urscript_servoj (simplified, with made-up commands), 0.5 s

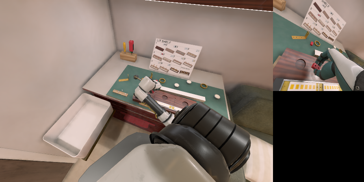R joints -5 23 113 -17 -100 77, 348 -437 107, 1 -5 -100, 21 -98 6, 14, tips 14 32 124, 23 61 125, 6 60 126, -10 43 56, -22 42 51. Torso joints 416. Base. Head -38 52. Camera 53 -51 711, 48 -38 -79, -61 -79 0
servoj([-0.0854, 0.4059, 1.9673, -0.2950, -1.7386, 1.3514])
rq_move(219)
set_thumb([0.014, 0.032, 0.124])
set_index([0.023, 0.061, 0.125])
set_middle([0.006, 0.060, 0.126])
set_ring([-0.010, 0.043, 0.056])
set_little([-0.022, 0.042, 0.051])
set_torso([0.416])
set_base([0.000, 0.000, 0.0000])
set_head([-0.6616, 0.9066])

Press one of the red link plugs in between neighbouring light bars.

servoj([-0.4714, 0.5147, 2.2106, -0.2286, -1.5019, 1.3385])
rq_move(255)
set_thumb([0.014, 0.044, 0.121])
set_index([0.022, 0.057, 0.123])
set_middle([0.006, 0.053, 0.123])
set_ring([-0.010, 0.044, 0.056])
set_head([-0.6601, 0.9069])
